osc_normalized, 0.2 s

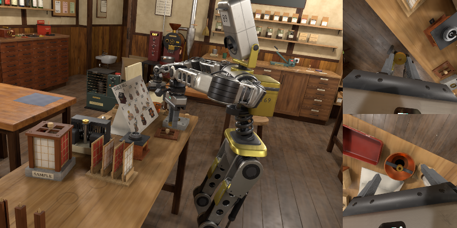R 426 -617 96, 0 0 -100, -95 -33 0, 110. L 344 199 243, 0 0 -100, 34 -94 0, 32. Base. Camera 422 1307 663, -6 -94 -33, -99 2 11

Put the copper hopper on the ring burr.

[-0.001, -0.002, -0.150, 0.000, 0.000, 0.000, -0.99, 0.000, 0.000, 0.000, 0.000, 0.000, 0.000, 0.60, 0.000, 0.000, 0.000]
